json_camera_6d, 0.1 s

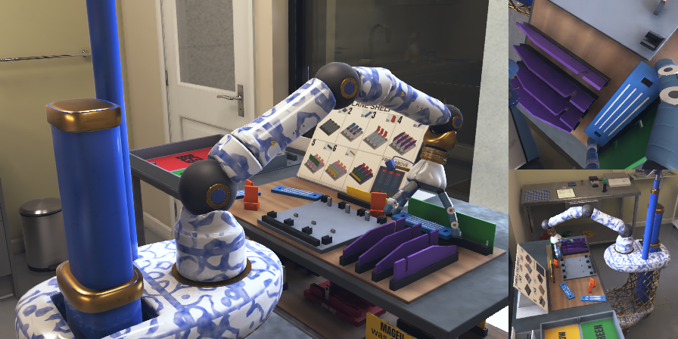R 375 124 1266, -29 95 5, 75 20 63, 142, tips 0 -106 130, 86 46 138, -86 46 138. Base. Camera 553, -2 -96 -29
{"arm": {"position": [0.375, 0.124, 1.266], "rotation": [-0.591, -0.223, 0.775, 0.752, 0.197, 0.629], "gripper": 0.142, "thumb": [0.000, -0.106, 0.130], "index": [0.086, 0.046, 0.138], "middle": [-0.086, 0.046, 0.138]}, "base": [0.000, 0.000, 0.000]}

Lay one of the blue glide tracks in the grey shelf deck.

{"arm": {"position": [0.370, 0.107, 1.263], "rotation": [-0.646, -0.213, 0.733, 0.731, 0.105, 0.675], "gripper": 0.142, "thumb": [0.000, -0.106, 0.129], "index": [0.069, 0.042, 0.146], "middle": [-0.070, 0.042, 0.146]}, "base": [0.000, 0.000, 0.000]}
